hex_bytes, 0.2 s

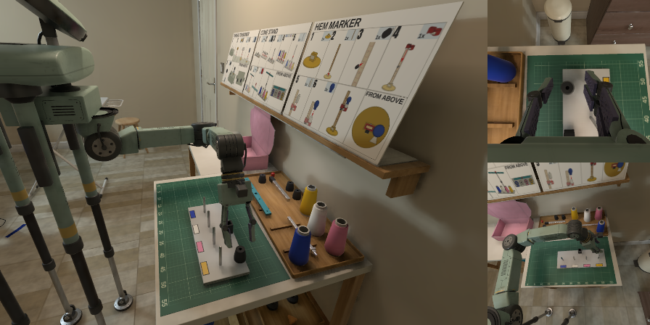R 8 456 492, 15 87 -48, -95 0 -30, 55. Base. Camera 549, 2 43 90, 100 -4 0

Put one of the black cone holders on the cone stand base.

7E07FA8318008008008A5800800800
